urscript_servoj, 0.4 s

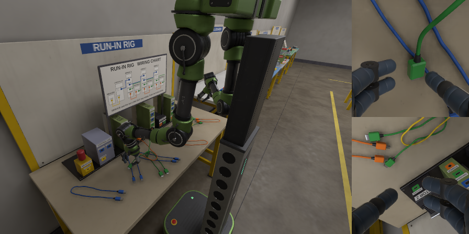R joints 42 -15 125 -20 -86 -101, 345 -450 244, 41 8 -91, 41 87 26, 28, tips 0 -23 146, 12 22 147, -12 22 147. L joints 12 -3 83 2 -105 4, 412 286 52, 25 6 -97, -93 -26 -26, 33, tips 0 26 146, 12 -25 147, -12 -24 147. Torso joints 818. Base. Camera -258 770 843, 50 -71 -50, -80 -60 5
servoj([0.7413, -0.2686, 2.1779, -0.3463, -1.5036, -1.7541]) # right
rq_move(198) # right
set_thumb([0.000, -0.023, 0.146]) # right
set_index([0.012, 0.022, 0.147]) # right
set_middle([-0.012, 0.022, 0.147]) # right
servoj([0.2031, -0.0538, 1.4483, 0.0383, -1.8293, 0.0687]) # left
rq_move(188) # left
set_thumb([0.000, 0.026, 0.146]) # left
set_index([0.012, -0.025, 0.147]) # left
set_middle([-0.012, -0.024, 0.147]) # left
set_torso([0.818])
set_base([0.000, 0.000, 0.0000])

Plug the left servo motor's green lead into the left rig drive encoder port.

servoj([0.7395, -0.2673, 2.1766, -0.3474, -1.5044, -1.7528]) # right
set_index([0.012, 0.023, 0.147]) # right
set_middle([-0.012, 0.023, 0.147]) # right
servoj([0.2347, -0.0998, 1.4242, 0.0562, -1.6626, -0.0438]) # left
rq_move(201) # left
set_thumb([0.000, 0.021, 0.146]) # left
set_index([0.012, -0.020, 0.147]) # left
set_middle([-0.012, -0.020, 0.147]) # left
set_base([0.000, 0.000, -0.0001])
